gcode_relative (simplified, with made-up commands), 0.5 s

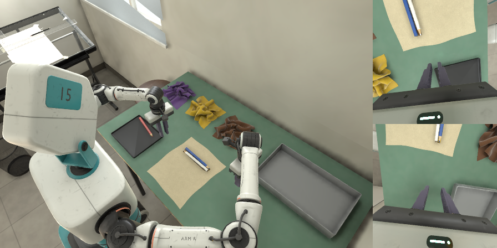R 505 -303 131, 0 0 -100, 100 1 0, 40. L 455 150 81, 0 -1 -100, -99 11 0, 19. Base. Camera 82 -532 1025, 40 52 -76, 74 -67 -7

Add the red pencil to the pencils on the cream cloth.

T2 G91 G1 X-12.8 Y93.1 Z-15.4 A0.1 B0.1 C-2.6 S19.2
